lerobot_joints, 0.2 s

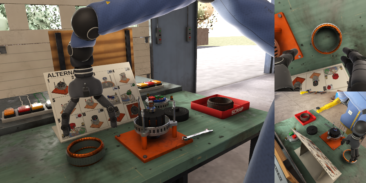R joints 133 -10 -106 91 -64 41 120, 595 324 918, 1 0 -100, 26 97 0, 139, tips 0 -82 176, 15 80 178, -15 79 178. Torso joints 398. Base. Camera -76 459 1207, 87 -42 -26, -45 -89 -6
{"j1.pos": 133.1, "j2.pos": -10.2, "j3.pos": -106.2, "j4.pos": 90.9, "j5.pos": -64.1, "j6.pos": 41.2, "j7.pos": 119.7, "grip.pos": 91, "thumb_x.pos": 0.0, "thumb_y.pos": -81.6, "thumb_z.pos": 176.4, "index_x.pos": 15.2, "index_y.pos": 79.8, "index_z.pos": 178.3, "middle_x.pos": -15.2, "middle_y.pos": 79.1, "middle_z.pos": 178.1, "t1.pos": 398.3, "forward.pos": 0.0, "left.pos": 0.0, "turn_left.pos": 0.0}

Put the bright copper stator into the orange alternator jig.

{"j1.pos": 132.5, "j2.pos": -11.5, "j3.pos": -105.1, "j4.pos": 91.0, "j5.pos": -63.7, "j6.pos": 40.4, "j7.pos": 121.7, "grip.pos": 91, "thumb_x.pos": 0.0, "thumb_y.pos": -82.2, "thumb_z.pos": 176.6, "index_x.pos": 15.2, "index_y.pos": 79.9, "index_z.pos": 178.1, "middle_x.pos": -15.2, "middle_y.pos": 79.4, "middle_z.pos": 178.0, "t1.pos": 398.2, "forward.pos": 0.0, "left.pos": 0.0, "turn_left.pos": 0.0}
